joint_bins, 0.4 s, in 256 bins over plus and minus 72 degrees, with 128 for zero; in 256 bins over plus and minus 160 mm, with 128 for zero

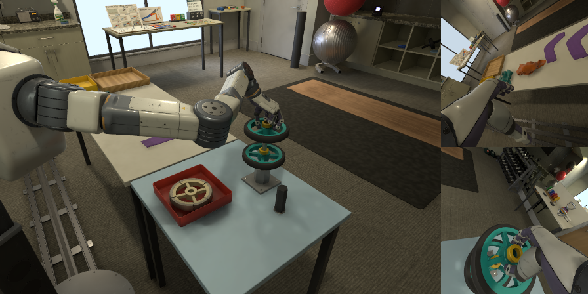R joints 67 63 -61 77 41 -91 83, 592 -575 267, 0 0 -100, 28 -96 0, 41, tips 15 19 124, 24 75 125, 6 74 125, -10 43 56, -22 42 51. L joints -17 70 51 120 77 -92 14, 404 477 397, 0 0 -100, -100 0 0, 96, tips 15 12 123, 21 -106 124, 4 -106 125, -13 -107 122, -28 -104 102. Torso joints 739. Base. Camera -328 -791 765, 77 34 -54, 40 -92 0

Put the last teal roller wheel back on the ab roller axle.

122 127 127 126 126 134 132 67 128 128 128 128 128 128 128 128 128 128 128 128 128 128 128 128 128 128 128 128 128 128 255 128 128 128 128 128 128 128 128 128 128 128 128 128 128 128 128 128 128 128
